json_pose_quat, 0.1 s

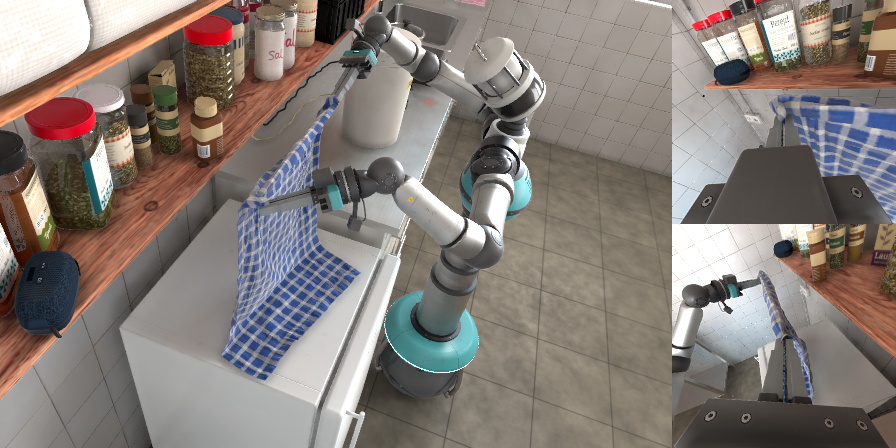R 430 249 1332, 10 90 -43, 88 -28 -39, 2. L 416 650 1299, 82 49 -31, 45 -87 -18, 3. Camera 116 1299 1926, 18 -72 -67, -93 -35 12
{"right": {"position": [0.430, 0.249, 1.332], "rotation": [0.435, -0.738, -0.412, -0.309], "gripper": 0.002}, "left": {"position": [0.416, 0.650, 1.299], "rotation": [0.211, -0.796, -0.139, -0.550], "gripper": 0.003}}

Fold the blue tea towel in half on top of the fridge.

{"right": {"position": [0.434, 0.249, 1.328], "rotation": [0.436, -0.742, -0.407, -0.307], "gripper": 0.000}, "left": {"position": [0.421, 0.652, 1.294], "rotation": [0.215, -0.798, -0.136, -0.547], "gripper": 0.000}}
